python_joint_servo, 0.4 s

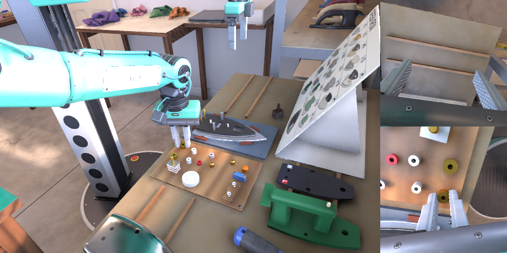R joints 32 58 -78 116 45 -70 -28, 373 -284 824, 1 0 -100, -100 -1 -1, 17. L joints 82 23 -105 102 -101 74 -118, 515 43 987, -1 0 -100, 33 94 0, 91. Torso joints 802. Base. Camera 528 -794 1254, -20 79 -58, 98 17 -11
right.servo_j([0.565, 1.018, -1.360, 2.017, 0.792, -1.217, -0.491])
right.gripper.move(0.017)
left.servo_j([1.428, 0.408, -1.833, 1.781, -1.767, 1.293, -2.059])
left.gripper.move(0.091)
torso.move(0.802)
base.move(0.000, 0.000, 0.000)

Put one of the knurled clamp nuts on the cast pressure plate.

right.servo_j([0.593, 1.047, -1.339, 2.084, 0.828, -1.267, -0.482])
right.gripper.move(0.014)
